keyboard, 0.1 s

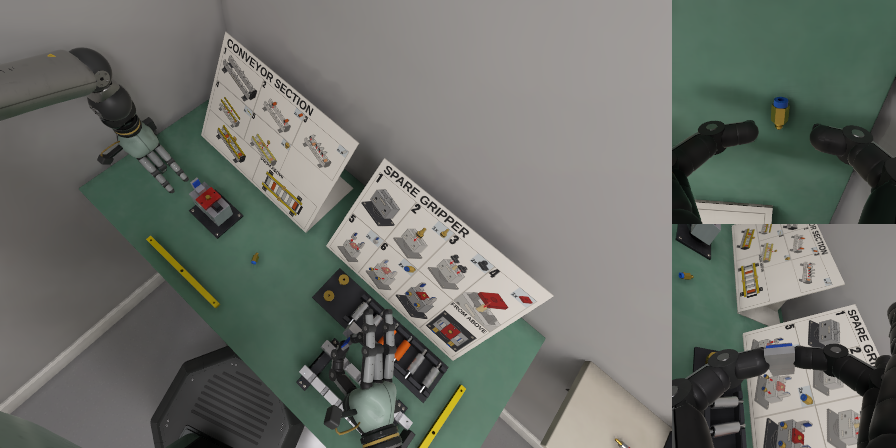R 90 643 45, -26 23 94, 50 -80 34, 14, tips 0 -19 128, 23 82 144, 0 13 130, -23 82 144. L -397 852 497, 0 100 0, -76 0 64, 36, tips 0 28 129, 23 -102 129, 0 -26 131, -23 -102 130. Base. Camera 888, 10 92 37, 99 -11 0

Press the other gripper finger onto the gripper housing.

R> a25 r3 w10 i1 q2 l1 x14 L> x1
